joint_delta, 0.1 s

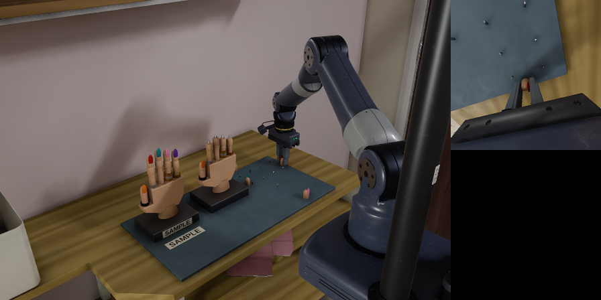R joints 25 68 57 0 55 -113, 591 -251 28, 0 0 -100, 100 -5 0, 17. Torso joints 550. Base. Camera -308 746 745, 69 -56 -45, -64 -77 -3

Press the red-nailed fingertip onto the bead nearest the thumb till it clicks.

R499487503500511519483 B500500500
